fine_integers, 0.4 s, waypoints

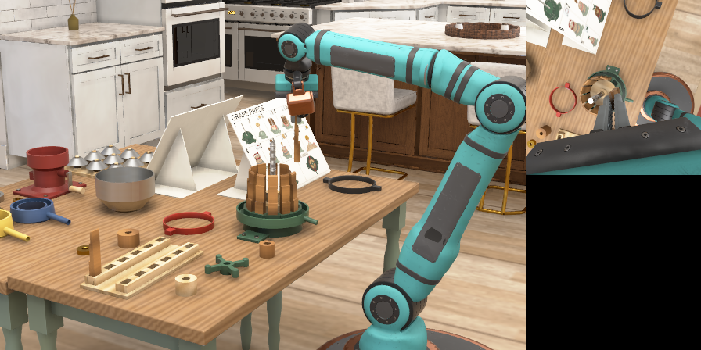R 378 -111 318, 12 -30 -95, -93 -36 0, 6. Camera -358 1987 798, 35 -89 -28, -93 -37 0
37771,-11055,31753,24113,-16585,4025,593

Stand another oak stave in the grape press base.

37744,-11104,21554,24131,-16572,4051,0
